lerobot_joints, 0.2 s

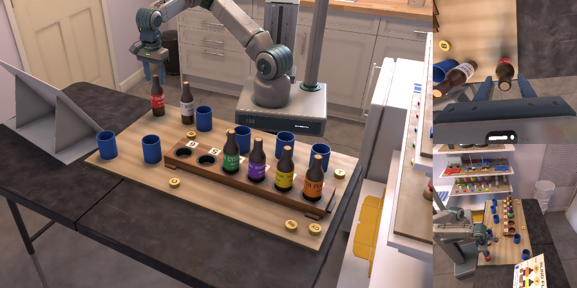R joints -56 -58 -84 107 -58 86 1, 242 -416 163, 0 0 -100, -29 -96 0, 52. Torso joints 546. Base. Camera 1541 107 851, -79 -18 -58, -21 98 -1
{"j1.pos": -56.4, "j2.pos": -58.4, "j3.pos": -83.9, "j4.pos": 106.9, "j5.pos": -57.9, "j6.pos": 86.2, "j7.pos": 0.7, "grip.pos": 47, "t1.pos": 546.3, "forward.pos": 0.0, "left.pos": 0.0, "turn_left.pos": 0.0}

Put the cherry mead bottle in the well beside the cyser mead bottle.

{"j1.pos": -56.5, "j2.pos": -58.8, "j3.pos": -84.5, "j4.pos": 107.5, "j5.pos": -58.4, "j6.pos": 85.4, "j7.pos": 1.0, "grip.pos": 47, "t1.pos": 546.4, "forward.pos": 0.0, "left.pos": -0.1, "turn_left.pos": 0.0}
